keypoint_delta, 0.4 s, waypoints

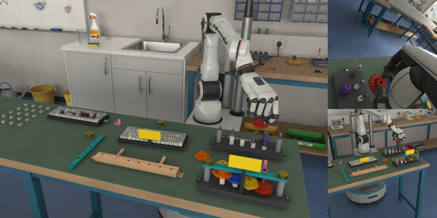R 370 511 994, 0 100 -4, 44 -3 -90, 13, tips 24 42 155, 25 88 157, 9 64 89, -14 61 80, -31 59 72. Base. Camera 1513, 0 41 91, 100 0 0

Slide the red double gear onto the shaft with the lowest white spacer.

R505505499510499488498500511t500507497i501492497m500500500r500500500l501500500 B500500500
